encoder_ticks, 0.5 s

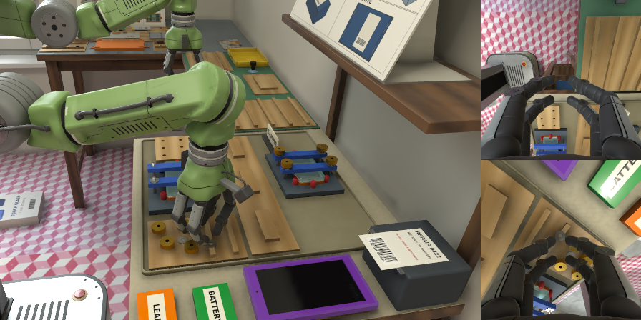R joints 14 -14 72 48 129 138 -104, 483 -291 44, -4 5 -100, -79 -61 0, 13, tips 18 -15 147, 18 15 146, -18 15 147, -18 -15 147. L joints 3 -15 83 47 117 152 -68, 500 217 121, 0 0 -100, 100 -4 0, 21, tips 19 19 147, 18 -18 146, -18 -18 146, -18 18 146. Torso joints 688. Base. Camera 409 -824 512, 21 83 -52, 98 -21 5
2212,1884,2864,2597,3521,3622,861,13,18,-15,147,18,15,146,-18,15,147,-18,-15,147,2078,1874,2989,2584,3377,3774,1273,21,19,19,147,18,-18,146,-18,-18,146,-18,18,146,688,0,0,2048

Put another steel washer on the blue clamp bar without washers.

2216,1895,2834,2602,3542,3600,880,14,18,-15,147,18,15,146,-18,14,147,-18,-15,147,2078,1875,2989,2584,3376,3774,1273,21,19,19,147,18,-18,146,-18,-18,146,-18,18,146,688,0,0,2048
